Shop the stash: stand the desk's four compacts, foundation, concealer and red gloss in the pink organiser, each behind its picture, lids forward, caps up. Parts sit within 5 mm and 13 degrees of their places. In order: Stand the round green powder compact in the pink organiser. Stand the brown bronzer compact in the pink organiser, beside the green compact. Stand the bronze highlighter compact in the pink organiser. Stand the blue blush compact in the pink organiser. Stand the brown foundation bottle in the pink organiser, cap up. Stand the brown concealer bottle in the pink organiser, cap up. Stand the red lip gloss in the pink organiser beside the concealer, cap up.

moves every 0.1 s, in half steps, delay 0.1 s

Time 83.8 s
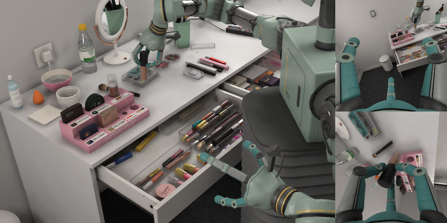C534 R465695620462589526490524403025t500479646i516510645m482511646e536660652 L520677452434507575572478566142t500582647i571459647m429459647e594734414

R458568443
R482560471500492502500
R496542489
hold
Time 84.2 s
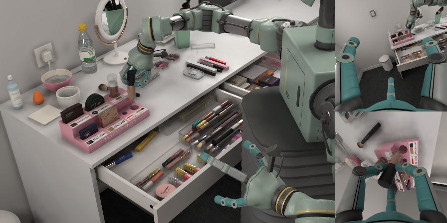C534 R455706608461589523498524403025t500479646i516511645m482511646e527666644 L520677452434507575572478566142t500582647i571459647m429459647e594734414

R504506497
hold
hold
hold
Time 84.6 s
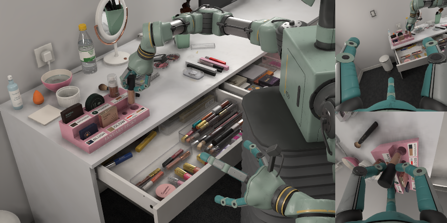C534 R455710608460589522498524403025t500479646i516511645m482511646e527668644 L520677452434507575572478566142t500582647i571459647m429459647e594734414

hold
Rt499514494i486492493
R506496497
Rt499514494
Rt499514493
Rt499514493
Rt499514493m518488489
Rt499514493i487492493
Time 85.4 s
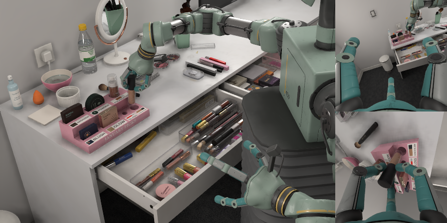C534 R455709608460589522498524403025t500479646i516511646m482511646e528668645 L520677452434507575572478566142t500582647i571459647m429459647e594734414

Rt499514494m517488490
Rt499514493
R504502499494500499500t499514493
R504506499489500498500t499514494
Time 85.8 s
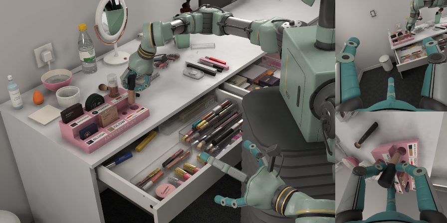C534 R455709608460589522498524403025t500479646i516510646m482511646e528668645 L520677452434507575572478566142t500582647i571459647m429459647e594734414

R504510501t499514494
R504510499494500499500t499514494
R504512499t499514494m517487490
R504512497t499514493
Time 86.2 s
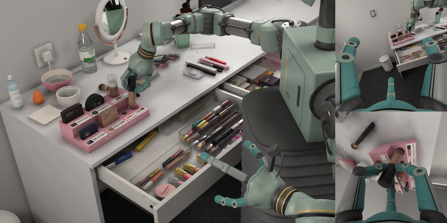C534 R455711608461590518498519402025t500479646i516510646m482511646e529669646 L520677452434507575572478566142t500582647i571459647m429459647e594734414

R502512498t499515493
R504498497t499515494i487493494m517488491
Rt499514494m516489491
Rt499514494
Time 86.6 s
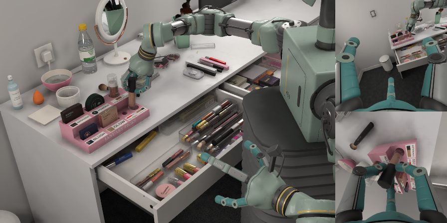C534 R456712608460590518498518402024t500479646i515510645m482510646e529670646 L521677451434507575572478566142t500582647i571459647m429459647e594734414

Rt499514494m517488490
R504498497t499514494
Rt499514494
R502496498t499514494
R502488498t499514494
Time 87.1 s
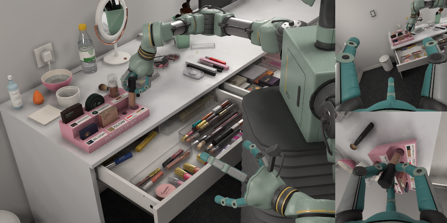C534 R455712608461590518498518402025t500479646i516511646m482511646e529669646 L520677452434507575572478566142t500582647i571459647m429459647e594734414

R502484498t499514494
R503484495t499514493
Rt499514493
Rt499514493
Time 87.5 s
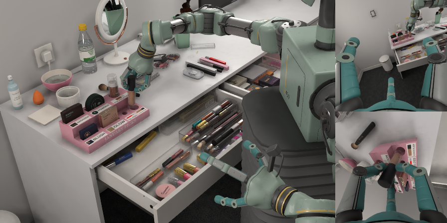C534 R455710609461590518498518402025t500479646i516511646m482511646e529669646 L520677452434507575572478566142t500582647i571459647m429459647e594734414

R504496497t499514494
Rt499514494
Rt499514494
R504500497498500500500t499514493
R504504497496500499500t499514493
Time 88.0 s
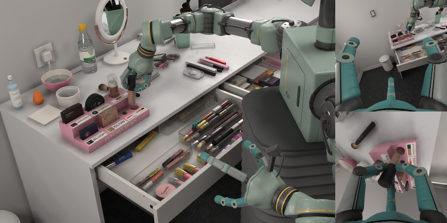C534 R455710608461590518498518402025t500479646i516511646m482511646e529668646 L520677452434507575572478566142t500582647i571459647m429459647e594734414

R504510497494500499500t499514493
R502512498t499514494m517487490
R504512497t499514494
R504512497t499514494
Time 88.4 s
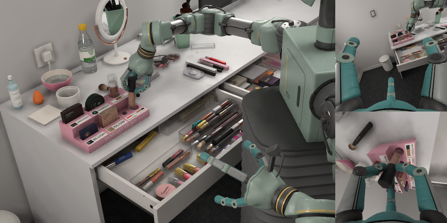C534 R455712608461591515499515401025t500480646i516511646m482511646e530669646 L520677452434507575572478566142t500582647i571459647m429459647e594734414

R504498497t499514493m516488490
Rt499514494
Rt499514493
Rt499514493m517488490
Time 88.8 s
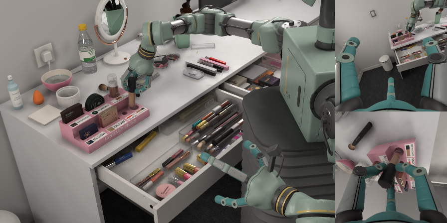C534 R455712608461591515499515401025t500480646i516511646m481511646e530670646 L520677452434507575572478566142t500582647i571459647m429459647e594734414

Rt499514494
Rt499514493
R504496497t499514494
R504488497t499514494
R504482497t499514494
Rt499514494m517487490
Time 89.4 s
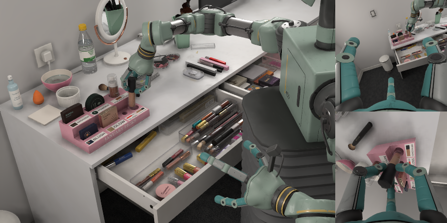C534 R455712608461591515499515401025t500479646i516511646m482511646e530669646 L520677452434507575572478566142t500582647i571459647m429459647e594734414

Rt499514493
Rt499514493
Rt499514493
Rt499514494
